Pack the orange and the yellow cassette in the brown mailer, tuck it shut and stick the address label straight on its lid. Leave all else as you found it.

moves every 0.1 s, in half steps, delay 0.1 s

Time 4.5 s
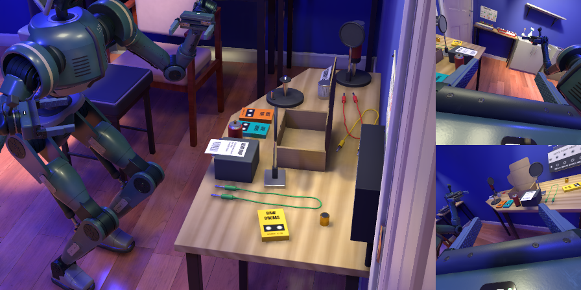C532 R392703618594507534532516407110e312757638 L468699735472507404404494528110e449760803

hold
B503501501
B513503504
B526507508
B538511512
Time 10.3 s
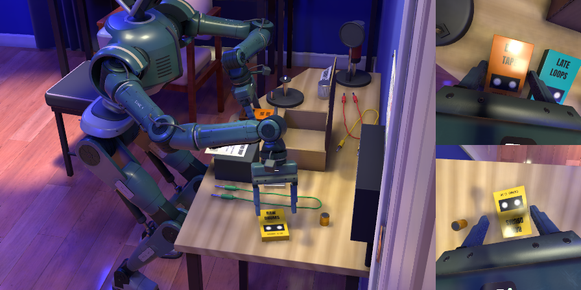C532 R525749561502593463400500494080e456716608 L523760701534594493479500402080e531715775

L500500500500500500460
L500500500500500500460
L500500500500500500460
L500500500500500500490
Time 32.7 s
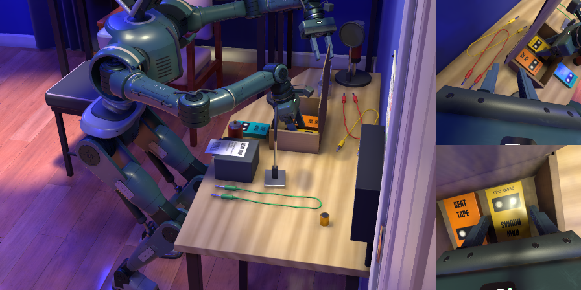C532 R553752665536593491475500403079e475704623 L580717717517573434403500475036e527703809

R495396481500480498500
R497404465500464498483
R498414453500454498500
R499422449500448498490
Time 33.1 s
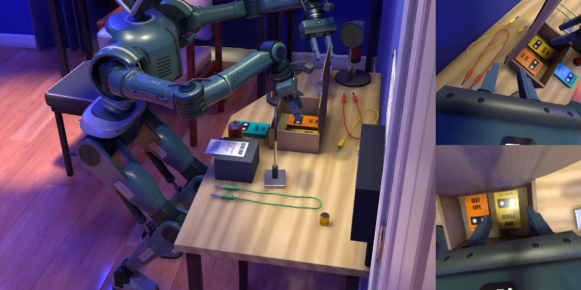C532 R552731660538592498493501400062e470696619 L580717717517573434403500475036e527703809

R499426449501446496500
R497430449501446496491
R499434447501446496500
R506440446501446496497
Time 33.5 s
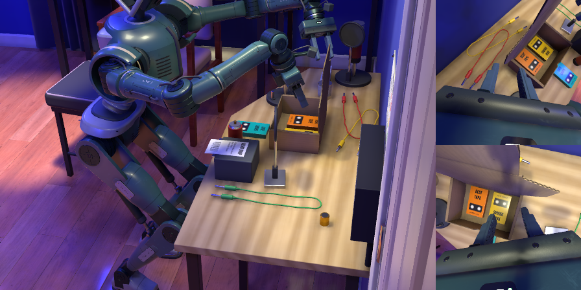C532 R551716650538592513531501405044e466692615 L580717717517573434403500475036e527703809

R520458444500448498500
R534480444498450498500
R539498451498458498500
R534506460499468496500
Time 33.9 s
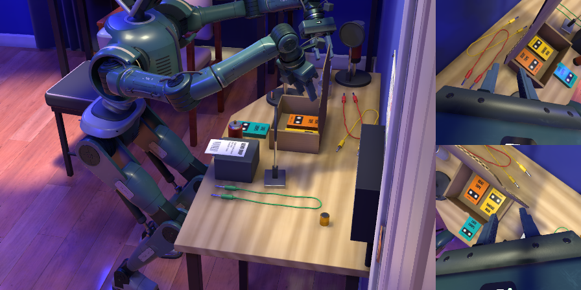C532 R556708638532591527563501422042e471689621 L580717717517573434403500474036e527703809

R517506476500482498500
hold
R500500498
hold
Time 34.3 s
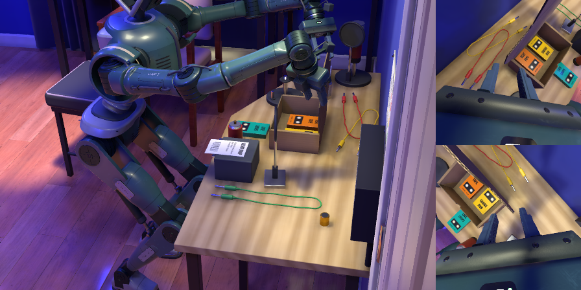C532 R559709634529591531571501430042e474688625 L580717717517573434403500475036e527703809

R502504500 L500502498
R503516505 L502514486
R507532509498500498500 L506528475500498500500
R510542512 L507538467
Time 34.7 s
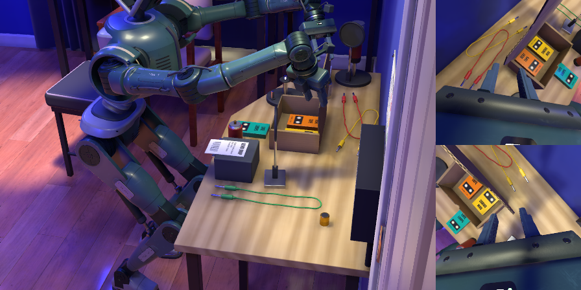C532 R560712635530591530571500430042e474690624 L580720714518573434403500474036e527704807

R512544512500500500460 L509540467500498498464
R512540514500500500460 L509536467500500498500
R512536512500500500460 L508532471
R507522507 L504520482
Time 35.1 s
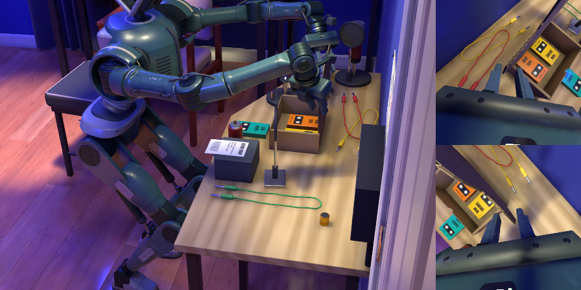C532 R563721638530591530571500430022e475694624 L582727707518573434403501474018e529707802

R501508504 L499508494
R497502506 L496504497
R496500501 L498502500
R494500501 L494502499
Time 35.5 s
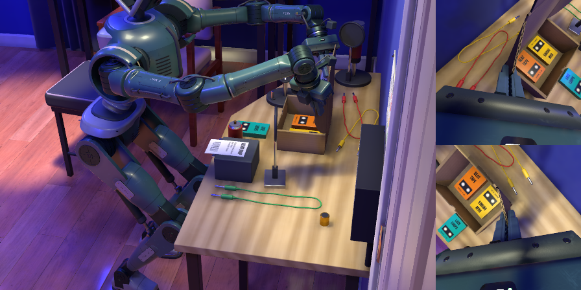C532 R563721639530590530572499430003e474695624 L581728706518573434403501474003e529707802

R491500505 L488502498
R489500509500504500500 L484504498500498502500
R488500512500506500500 L482504496500496502500
R490500517500510502500 L481504493502490502500
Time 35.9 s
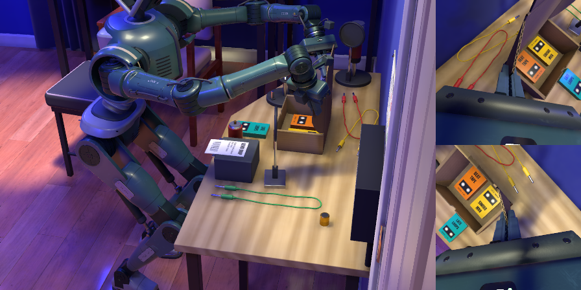C532 R560721640532590529569499428002e472696620 L579728706521573434404502472002e528707804

R491500519500516502500 L479504491502484502500
R493500519502522500500 L479504489500478502500
R495500520502528500500 L482504487500474502500
R496500518502532500500 L482506487501470504500
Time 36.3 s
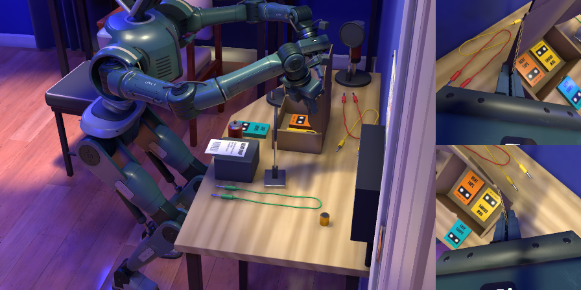C532 R559721641536590523556499417002e469697617 L577728705532572439411502455003e528705806

R498500518502534502500 L484506488501466504500
R498500518502536502500 L484506488499464504500
R498500518502538500500 L486506488499462504500
R498500516502540500500 L488508488501462504500
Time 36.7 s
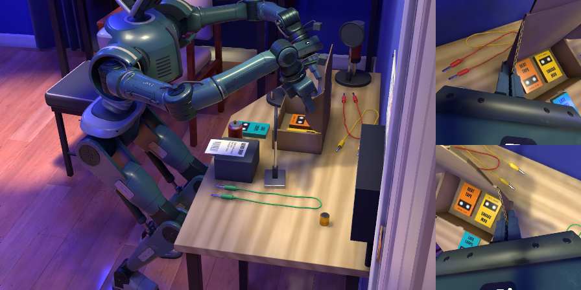C532 R558722644541590513532499405002e467696615 L574727704548572449426501432002e529703803

R500500516502540502500 L490508488501462504500
R500500516502540500500 L490508488500462502500
R496500514500540498500 L489510490500462500500
R494502513501538494500 L487512490499462496500
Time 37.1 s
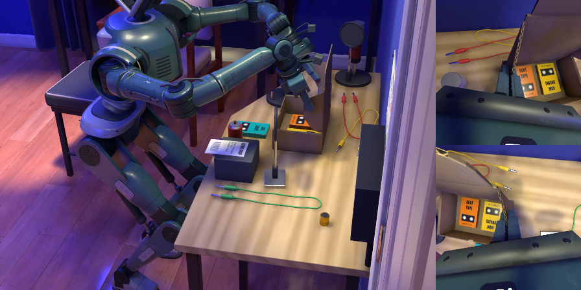C532 R557722646545590500503499400002e467695616 L572727702561571464448501415002e531702795

R492502513499536490500e496490497 L487512492497462494500
R488504512500534486500e487492490 L484514496495464489500
R484504512501532482500 L484516498494468485500
R479506509499528478500 L482518499493472481500
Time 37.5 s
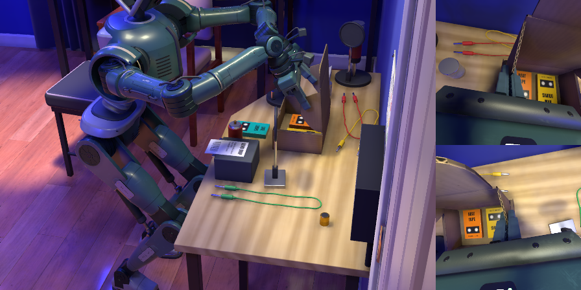C532 R555723649553584488478499402002e465694614 L569729700575563477470500405003e532702787

R477508509498524473500 L481520503491476477500
R473512506497514467500 L481522507490484470500
R471514504495506465500e476514483 L481522509492492469500e501506496
R471514502493498467500e463526473 L482522512495498467500e502488498
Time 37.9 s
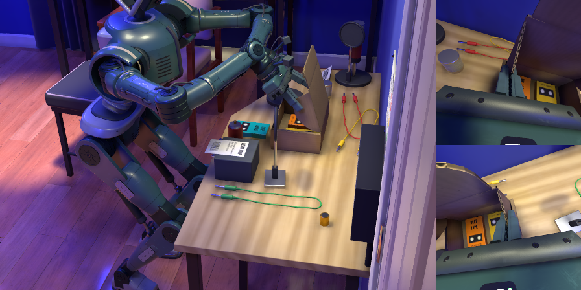C532 R549726651568570479469501405002e460697610 L564732700588544480479497402003e532705785

R474514500490494470500e463528473 L484520512496502469500e499460494
R478514499491490477500 L488522512500506474500e496424483
R484506500493490481500 L494514513503506480500e491400475
R490502499495494489500 L500510512504502488500e491430477
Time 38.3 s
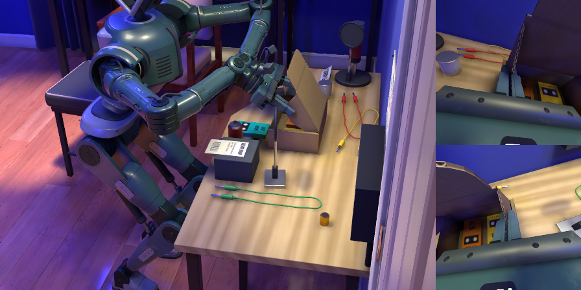C532 R545729652581555479475499403003e453702605 L561734701593526473472500404003e531692782

R496500499499498496500 Le496474485
R500498498
R500496498
R500496498502500498521
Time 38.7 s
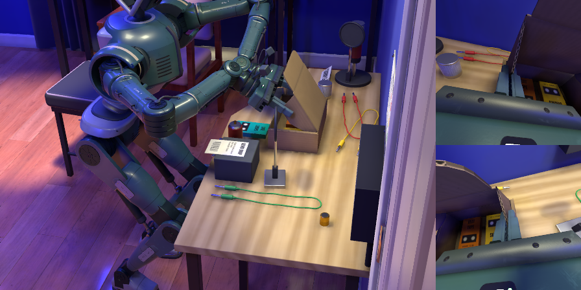C532 R545729652582553479476498403003e452702605 L561735701593524472471501404003e531688781

hold
hold
hold
hold
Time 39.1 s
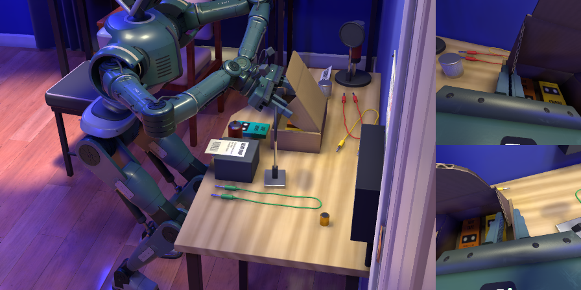C532 R544729652582553479476499403024e452702604 L561735702593524474473502404002e531688781

hold
R498498500
R481488503500502500500
R460472511500500500500
R447452517496490499500
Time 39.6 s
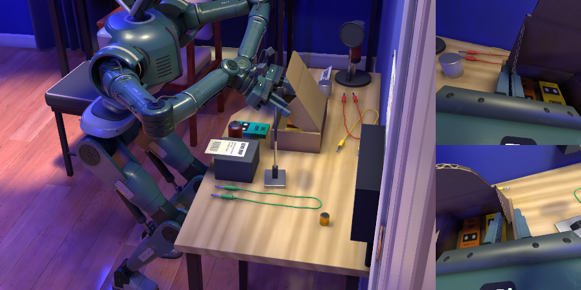C532 R541726653582553479476499403024e450701604 L561735702593524474473502404002e531688781

R445438521488478500500
R457428520478462501500
R469422520471448502500
R475420521469440502500
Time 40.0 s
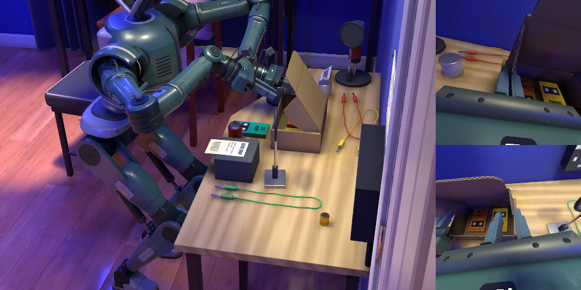C532 R531712657585552493501485401024e441695600 L561735702593524474473502404002e531688781

R481422524467438502505e449462489
R504434527467438502500e484468502
R530448532467440502507
R551460537465438503500
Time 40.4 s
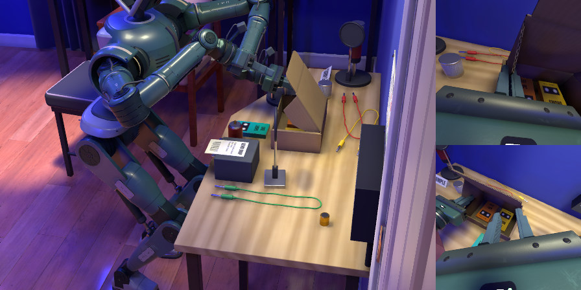C532 R531698663582555518542464417033e437689600 L561735702594524474473502404002e531688781

R561466539465438501504
R563470541465438501500
R563476541467440502500
R563498551472448500500
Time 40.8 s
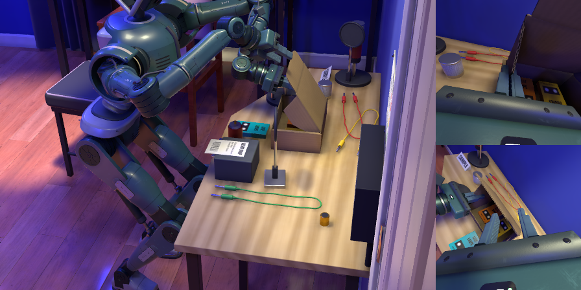C532 R544691671568563538573450454037e452685607 L561735702594524474473502404002e531688781

R562526561478460501505
R540546562484472500500
R513552552490484499503
R485556532496492499500
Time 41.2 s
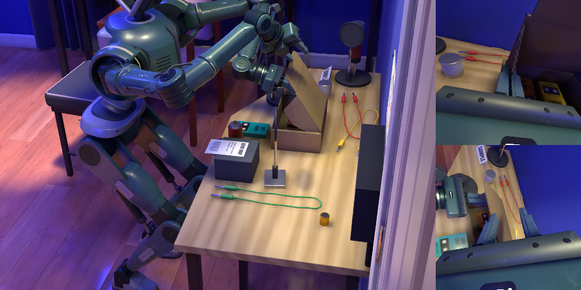C532 R552698683558568544581446477044e464686615 L561735702594524474473502404002e531688781

R471560520
R477568509e484520482
R494574501
R517572494498500498500
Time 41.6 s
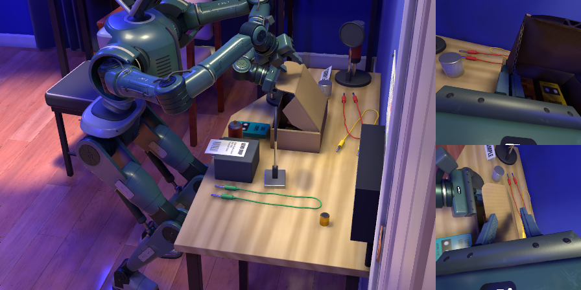C532 R548710685558568545581446479044e462691612 L562736702594524474473501404002e531688781

R534564491497500495500
R546544486497502492500
R548526487497502490500 L498498500
R534514489
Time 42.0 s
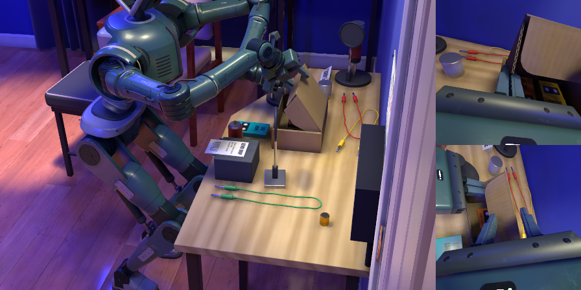C532 R556719684561566544578441480045e465696614 L562735702594525475474502403003e531688781

hold
hold
R503502496
hold
R500502500501498504500
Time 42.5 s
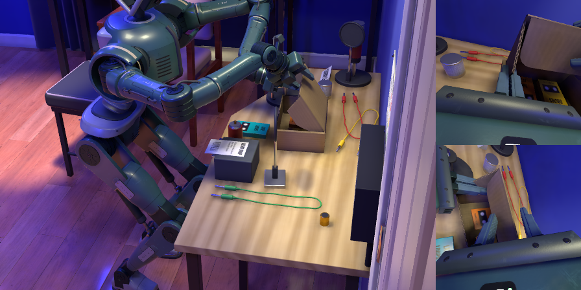C532 R558719683561566543578441480045e465696614 L562735702594525476474502403003e531688780

R497500504503492510500
R493496507504490515500
R489492507503490519500
R485488504503494519500
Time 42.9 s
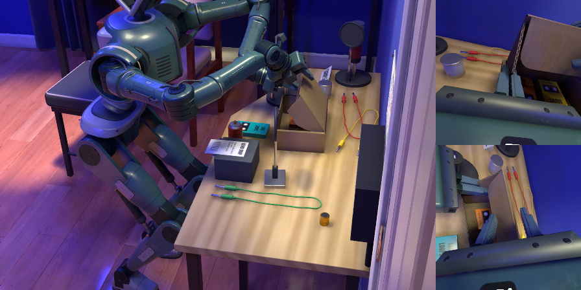C532 R557719684553570548584448484045e467696616 L562735702594525476474502403003e531688780

R486488502504498515500 L496500497496502499517
R492492501503500508500
L498502500
hold
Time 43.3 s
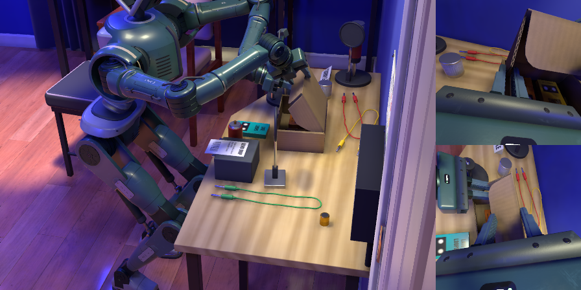C532 R554717685545574551589456484046e468695617 L561735702594524474473501404019e531688781

L497500504
L479494509502502500500
L457486516504506501500
L438480524506508503500e494474517
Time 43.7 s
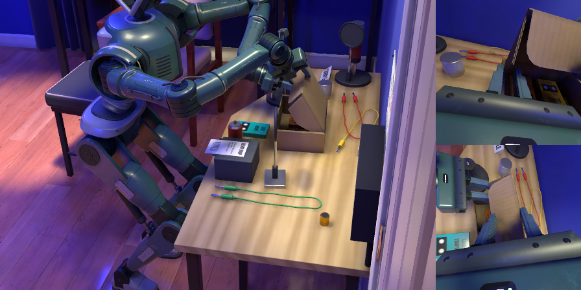C532 R555717685545574550589456484046e468695617 L559734703593525474472502404020e530687782

L435478533507508509500
L459482545511508524500
R498502500 L493488551513506540500
R488510500498500498500 L515492551511504548500
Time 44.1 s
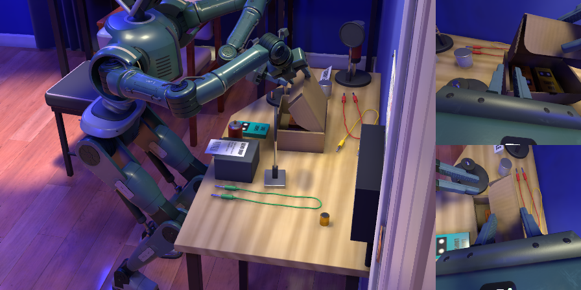C532 R554717685545573551589456484046e468695617 L549731711588537470466504406020e527681795

R477518503499500496500 L528494542511504550506e467480588
R473526504499500496500 L554492522511498548500e477480547
R473530504499500494500 L578492503510494544507e492482503
R475532505499500492500 L593494487510490542500
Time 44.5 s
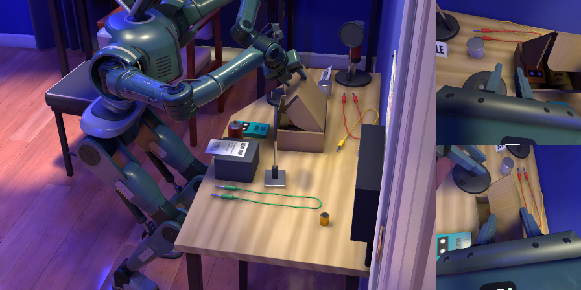C532 R550720686548572550587453485046e464697613 L558729718570567475466500406030e523677805

R477532503497500490500 L594496479511488538511
R479532503497500490500 L586504460511488534500
R481530503497500490500 L575514440510488530515
R488520502 L552526420507490523500
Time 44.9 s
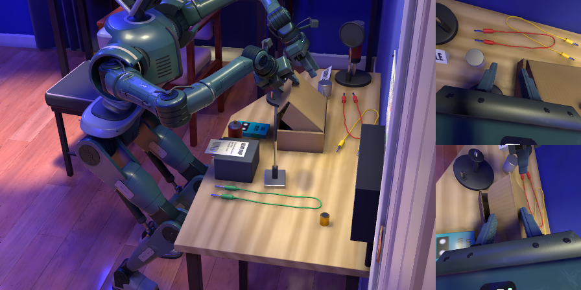C532 R546725686554568549583445485046e460700610 L576729712551585486474500404047e527678789

L529534407504490517516
L518540402504490513500
L516544403503492510506
R500504500 L516554428503494506500
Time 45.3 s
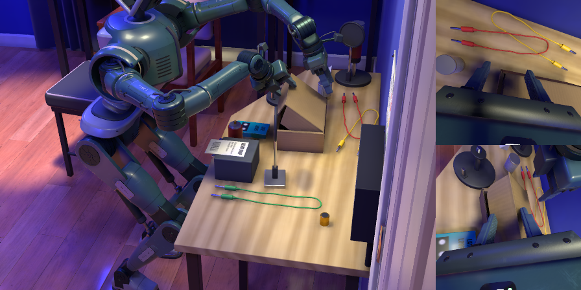C532 R545727687555568549581444485046e459700609 L583735693540591492481500402070e528685762

R500504500500500500497 L514564460502496502500
R500504498497500492500e493496495 L498554486
R502506498496500483496 L482532499
R504506499495500475500 L484512502
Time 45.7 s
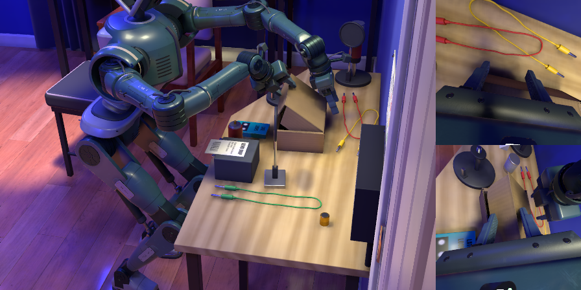C532 R545727687558566548579440486042e458700608 L584746685538592493483500401070e527690756

R504506499494500471496 L494506501
R506508499496500473500
R508508499497500477500
R506506499498500488500
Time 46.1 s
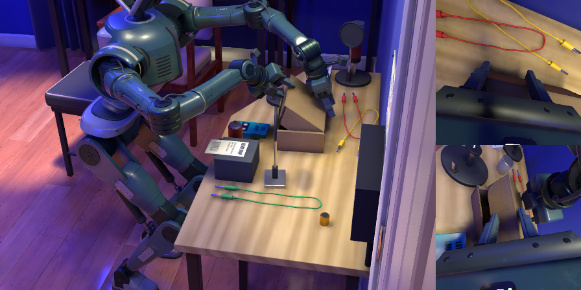C532 R546728686569555546566426488038e455704606 L582747686539592493483500401070e527690757

hold
hold
R500518498
R498534500
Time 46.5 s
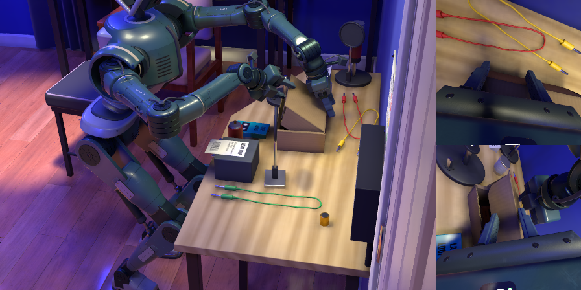C532 R546728686571553546563424489038e455704606 L582747686539592493483500401070e527690756

R498542500
R498540500
R496536499
R494534501
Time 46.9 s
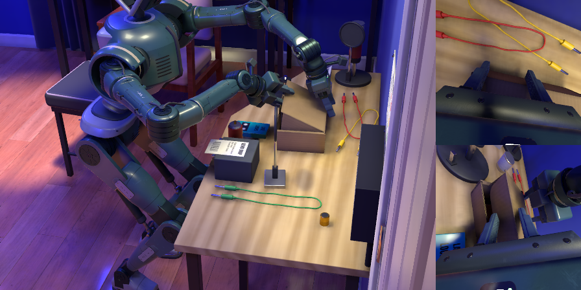C532 R545736687572552546563423489039e454709606 L582747686539592493483500402070e527690756

R486524502
R479516503e491502495
R477522505 L500500500
R483530504 L500496500
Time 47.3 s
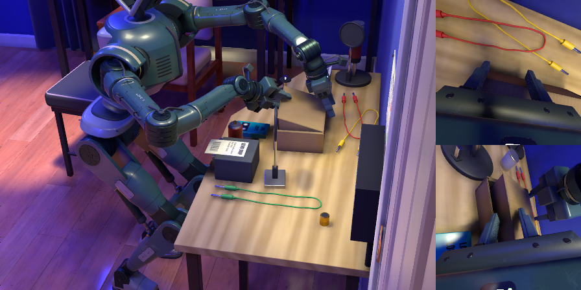C532 R542738687572552546562423488037e452710605 L582748686539592493483500401070e527691756

R490534503 L496478501
R492532501 L488462500500500502493
R489512494497500506500 L462456495
R480486485 L437462489502500502482
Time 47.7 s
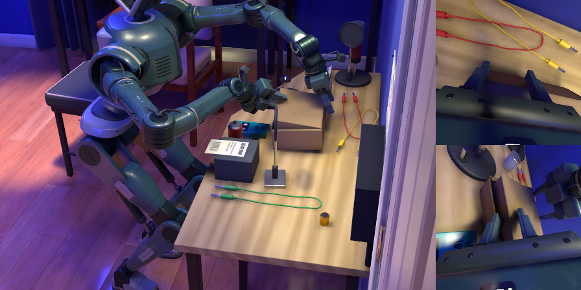C532 R540739687573550547562422488035e451711604 L580742686538592493483500401065e527687758

R465456465498502502500 L416472482501500504500e493464507
R455432447499502496500 L399482474501500506486e490466499
R450440422497504492500 L394488477501500506500
R446460408497504490500 L404494480501500506494
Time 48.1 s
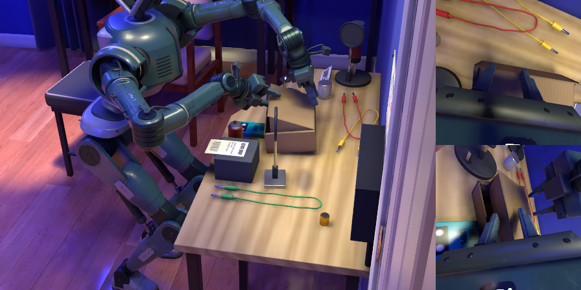C532 R532730679573551545562422488037e437705598 L562736682537593494483500402041e525680759

R445470401497504490500 L426510484
R441472401497504490500 L447526489501500504500
R434480406497504490500 L473538494
R426486411497504490500 L490540497
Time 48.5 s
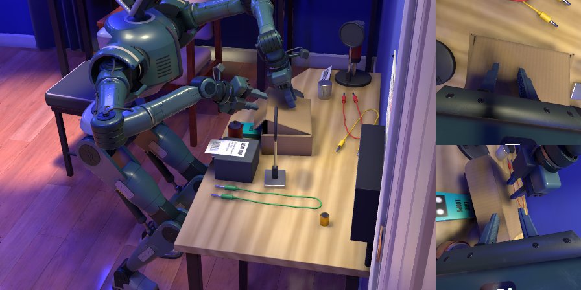C532 R520724659578546542555417488037e410703595 L548738679534594494483500401036e525679757

R418496422497502490500 L498540498
R411504429497502492500 L500538500
R404512432497504492500e359502553 L500534500
R404516436497504494500e367516568 Le504516499
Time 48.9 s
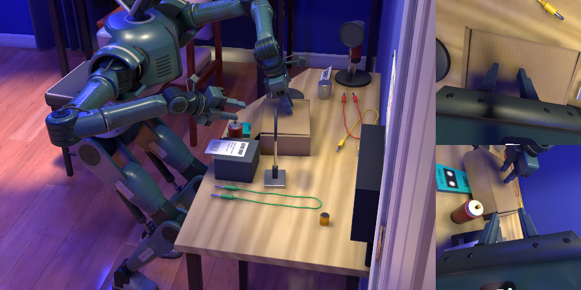C532 R501723643582541539549413488037e380703604 L548742679535593494483500401037e525681757

R404516438497502494500
R405518442497502492500
R414530450497502494500
R431544458499500496500
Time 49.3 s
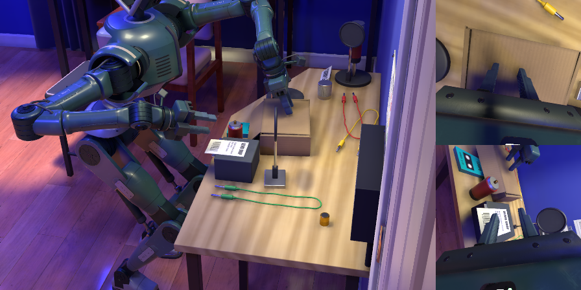C532 R481726631586536536542410488037e357710621 L548742679535593494483500401037e525681757

R459556474
R487558490500500500500
R500538498
R502516498
